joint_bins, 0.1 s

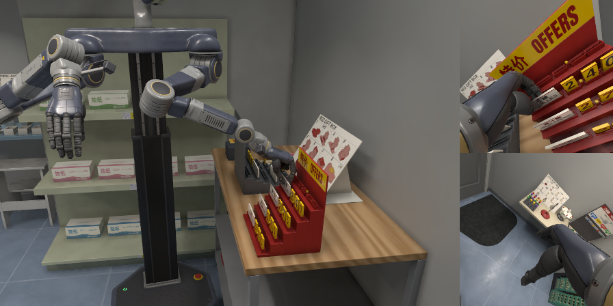R joints 44 80 -60 102 56 -96 44, 532 -193 414, 0 0 -100, 100 0 0, 96, tips 15 -12 123, 21 106 124, 4 106 125, -13 107 122, -28 104 102. L joints -38 77 123 110 -70 -19 8, 359 434 168, 2 17 -98, -11 -98 -17, 1, tips 14 -41 124, 23 -57 125, 6 -57 125, -10 -43 56, -22 -41 51. Torso joints 707. Base. Camera 1415 -47 700, -91 24 -35, 25 97 1

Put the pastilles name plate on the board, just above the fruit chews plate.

128 128 128 128 128 128 128 255 128 128 128 128 128 128 128 128 128 128 128 128 128 128 128 128 128 128 128 128 128 128 0 128 128 128 128 128 128 128 128 128 128 128 128 128 128 128 128 128 128 128
